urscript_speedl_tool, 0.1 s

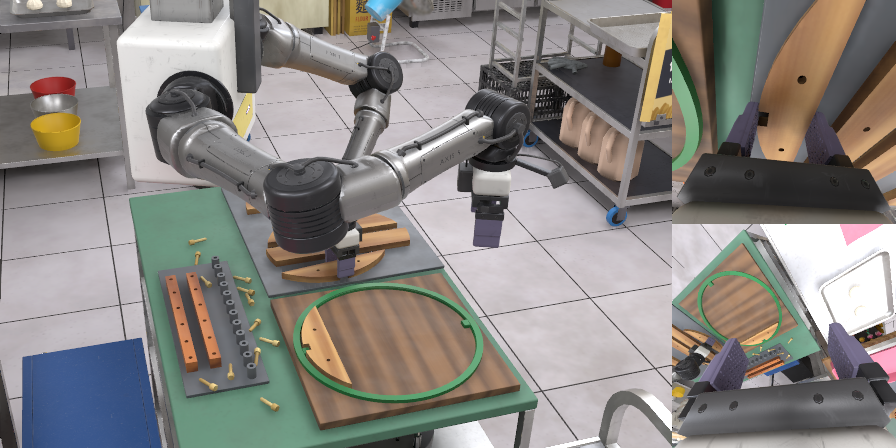R 241 701 1200, 0 100 0, -10 0 -100, 94. L 24 1110 1703, 0 100 0, -40 0 92, 56. Base. Camera 1982, 1 51 86, 100 -1 0

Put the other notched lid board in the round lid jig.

speedl(in_tool([0.000, 0.000, 0.000, 0.00, 0.00, 0.00]), a=5) # right
rq_move(0) # right
speedl(in_tool([-0.001, -0.001, -0.090, 0.00, 0.00, 0.00]), a=5) # left
rq_move(128) # left
set_base([0.000, 0.000, 0.00])
